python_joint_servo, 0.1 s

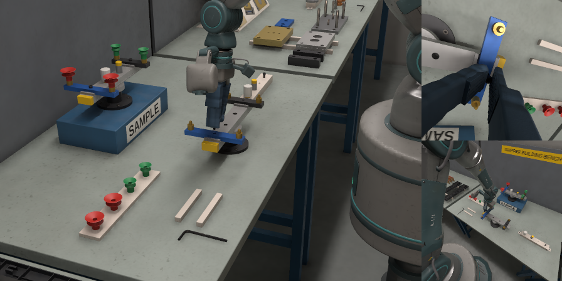R joints -5 29 118 22 33 -13, 503 89 120, 1 21 -98, 2 98 21, 7. Torso joints 244. Base. Camera 52 1275 744, 32 -82 -47, -93 -35 -1
arm.servo_j([-0.079, 0.505, 2.058, 0.390, 0.584, -0.232])
arm.gripper.move(0.007)
torso.move(0.244)
base.move(0.000, 0.000, 0.000)

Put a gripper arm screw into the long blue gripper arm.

arm.servo_j([-0.076, 0.515, 2.060, 0.396, 0.575, -0.242])
arm.gripper.move(0.000)
